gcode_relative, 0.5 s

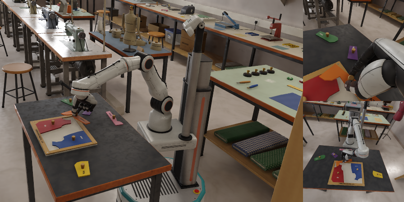R 602 71 885, 29 -29 -91, -64 -76 3, 2, tips 22 50 177, 22 84 178, 9 62 97, -14 59 86, -31 57 78. Base. Camera 754 1751 1711, -31 -86 -40, -95 30 8

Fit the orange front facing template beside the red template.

G91 G1 X9.0 Y-8.4 Z-7.4 A0.0 B0.2 C-15.2 S0.0
